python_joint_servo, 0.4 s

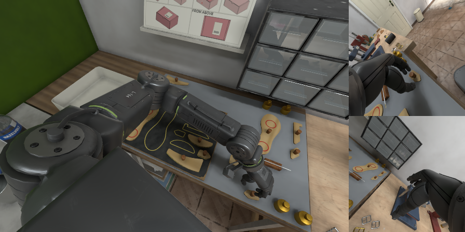R joints 129 114 -116 140 73 -53 17, 399 -341 292, 33 9 -94, 91 24 34, 81, tips 13 -10 103, 18 89 104, 3 90 105, -11 90 102, -24 88 86. L joints 66 27 -94 112 65 -48 0, 368 -58 70, -1 1 -100, -6 100 1, 30, tips 12 -18 104, 20 -61 105, 5 -61 105, -8 -33 56, -18 -33 50. Torso joints 849. Base. Head 40 52. Camera 110 46 612, 47 40 -79, 64 -77 0
right.servo_j([2.250, 1.994, -2.017, 2.450, 1.277, -0.927, 0.302])
right.gripper.move(0.081)
right.move_thumb(0.013, -0.010, 0.103)
right.move_index(0.018, 0.089, 0.104)
right.move_middle(0.003, 0.090, 0.105)
right.move_ring(-0.011, 0.090, 0.102)
right.move_little(-0.024, 0.088, 0.086)
left.servo_j([1.152, 0.480, -1.645, 1.951, 1.135, -0.830, -0.002])
left.gripper.move(0.030)
left.move_thumb(0.012, -0.018, 0.104)
left.move_index(0.020, -0.061, 0.105)
left.move_middle(0.005, -0.061, 0.105)
left.move_ring(-0.008, -0.033, 0.056)
left.move_little(-0.018, -0.033, 0.050)
torso.move(0.849)
base.move(0.000, 0.000, 0.000)
head.move(0.699, 0.908)

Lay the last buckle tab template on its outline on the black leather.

right.servo_j([2.250, 1.994, -2.017, 2.451, 1.277, -0.926, 0.303])
left.servo_j([1.114, 0.410, -1.646, 1.880, 1.066, -0.813, 0.038])
left.gripper.move(0.031)
left.move_index(0.020, -0.062, 0.105)
